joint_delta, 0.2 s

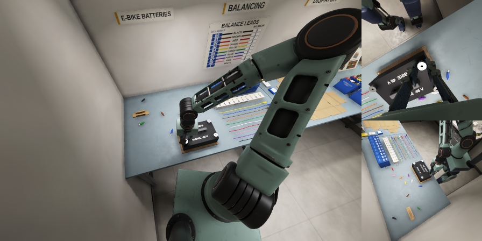R joints 32 49 70 143 -76 48 -89, 281 143 118, 0 -1 -100, -13 99 -1, 23. Torso joints 447. Base. Camera -9 142 752, 56 6 -83, 10 -99 0

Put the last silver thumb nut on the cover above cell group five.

R494504491500490497507487 B500500500
